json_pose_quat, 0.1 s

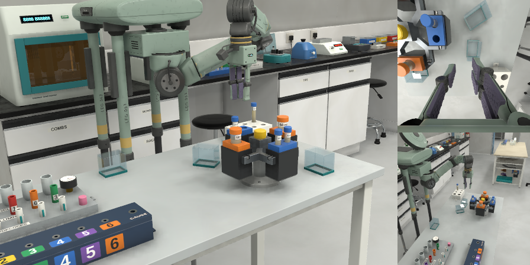R 622 19 1015, 0 0 -100, -100 1 0, 31. Base. Camera 1645 -843 1302, -79 54 -29, 57 82 -4
{"arm": {"position": [0.622, 0.019, 1.015], "rotation": [0.001, -0.705, 0.709, -0.002], "gripper": 0.031}, "base": [0.000, 0.000, 0.000]}

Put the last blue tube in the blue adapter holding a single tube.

{"arm": {"position": [0.582, 0.066, 1.003], "rotation": [-0.003, -0.705, 0.709, 0.003]}}
